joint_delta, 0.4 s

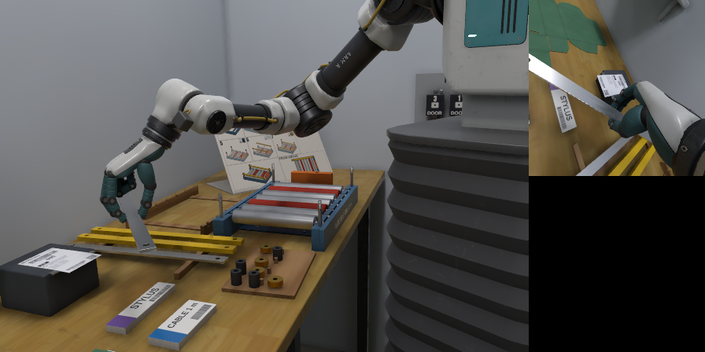R joints -4 51 109 30 -65 35, 443 -460 137, 2 0 -100, 96 -29 2, 18, tips 15 31 124, 23 64 125, 7 64 125, -10 43 56, -22 42 51. Torso joints 409. Base. Camera 744 320 380, -60 -77 -22, -78 62 -4

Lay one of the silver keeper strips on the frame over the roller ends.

R513468505458466518485t502523492i499488496m499489496r500500500l501499501 B500500500
